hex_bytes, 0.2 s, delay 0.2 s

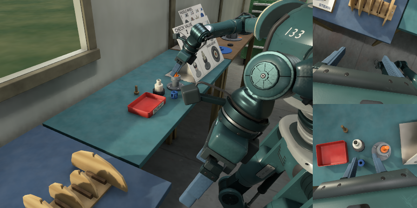R 84 419 1005, -43 88 22, 44 -1 90, 44. L 70 317 295, -41 91 4, 37 13 92, 110. Base. Camera 538, 0 51 86, 100 1 0

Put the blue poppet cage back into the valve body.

7B57C78898197EF7EE7EB800800800800800800000800800800
